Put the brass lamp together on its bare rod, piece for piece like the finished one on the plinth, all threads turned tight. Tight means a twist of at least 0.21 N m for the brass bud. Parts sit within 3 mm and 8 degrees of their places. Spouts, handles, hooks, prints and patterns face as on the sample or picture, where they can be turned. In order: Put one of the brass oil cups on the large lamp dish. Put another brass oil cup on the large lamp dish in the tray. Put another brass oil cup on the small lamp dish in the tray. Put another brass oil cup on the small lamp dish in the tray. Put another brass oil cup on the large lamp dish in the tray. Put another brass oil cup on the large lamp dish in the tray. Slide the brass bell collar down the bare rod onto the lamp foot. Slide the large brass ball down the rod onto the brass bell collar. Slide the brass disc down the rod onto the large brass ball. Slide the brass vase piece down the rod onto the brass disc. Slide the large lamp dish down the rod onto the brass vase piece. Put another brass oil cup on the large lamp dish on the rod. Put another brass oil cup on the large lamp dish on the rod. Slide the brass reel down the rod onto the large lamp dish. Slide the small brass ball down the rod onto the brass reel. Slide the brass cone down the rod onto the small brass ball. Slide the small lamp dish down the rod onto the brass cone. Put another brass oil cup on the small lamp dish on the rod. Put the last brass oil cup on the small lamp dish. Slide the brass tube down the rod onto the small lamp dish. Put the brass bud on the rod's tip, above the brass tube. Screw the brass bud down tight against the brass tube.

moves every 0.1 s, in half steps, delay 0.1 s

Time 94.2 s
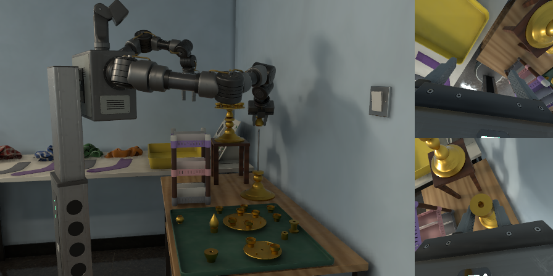C509 R558546658504577564600500494038e517501567 L472524757500600500551500414110e410442760

R499526498
R499534498e496512493
R498548499
R498564499
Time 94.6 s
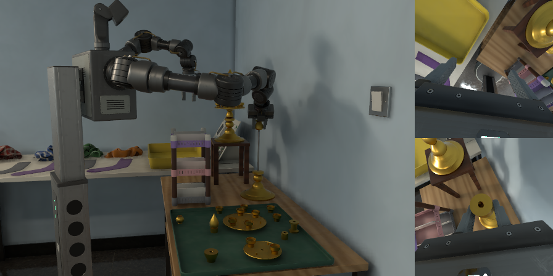C509 R557551657504577564600500493038e516504566 L472524757500600500551500414110e410442760

R498580499
R500584500
R500588500
R500586500
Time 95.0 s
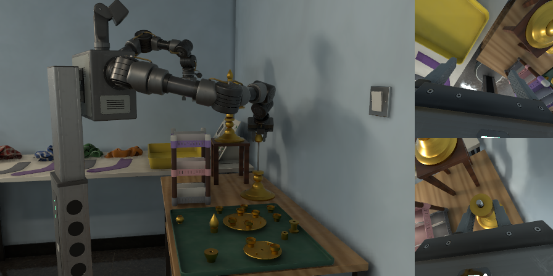C509 R557566658504577564600500494038e515511567 L472524757500600500551500414110e411442760

R498586499
R498584499
R498580499
R498570499
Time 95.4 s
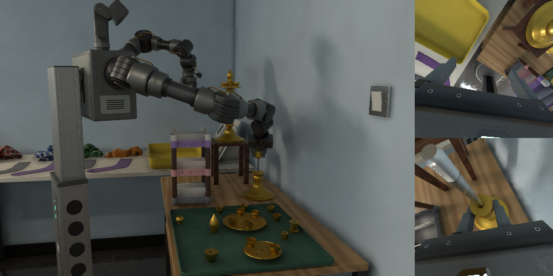C509 R557585658504577564600500494038e512520570 L472524757500600500551500414110e411442760

R501554498
R500536500
R498520499
hold
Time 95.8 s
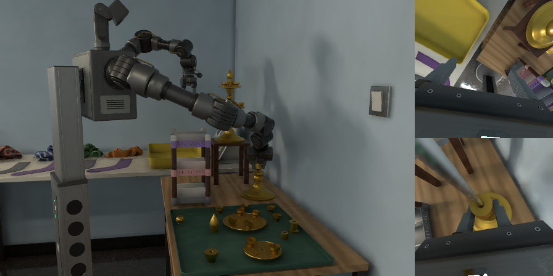C509 R558598658504577564600500494038e510526573 L472524757500600500551500414110e411442760

hold
hold
R500500500500500500511
hold
hold
